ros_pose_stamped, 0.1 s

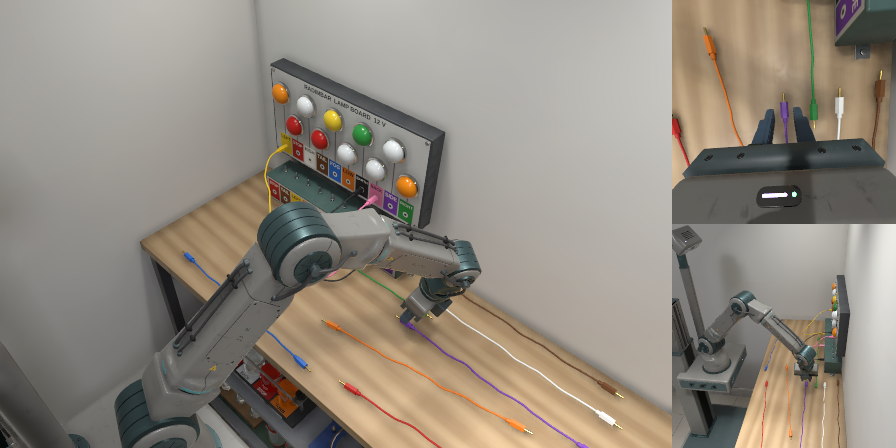R 584 -119 49, -1 34 -94, 100 3 0, 27. Base. Camera -47 -486 960, 54 50 -68, 69 -72 1
pose: {position: {x: 0.5836, y: -0.1189, z: 0.0487}, orientation: {x: -0.687, y: -0.706, z: -0.121, w: 0.126}}
gripper: {position: 0.0266}
base: {forward: 0.0000, left: 0.0000, turn_left: 0.000}

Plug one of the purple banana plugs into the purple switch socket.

pose: {position: {x: 0.5833, y: -0.1192, z: 0.0409}, orientation: {x: -0.685, y: -0.708, z: -0.119, w: 0.126}}
gripper: {position: 0.0242}
base: {forward: 0.0000, left: 0.0000, turn_left: 0.001}
